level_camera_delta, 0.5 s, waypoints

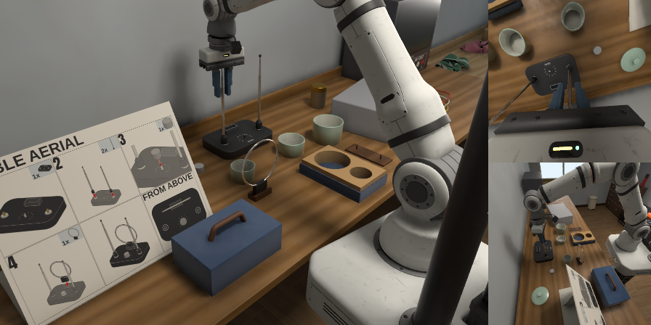R -59 457 1123, 0 100 0, -86 0 -51, 21. Camera 652, 0 52 85, 100 0 0

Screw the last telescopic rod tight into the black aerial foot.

R500500500500500500479
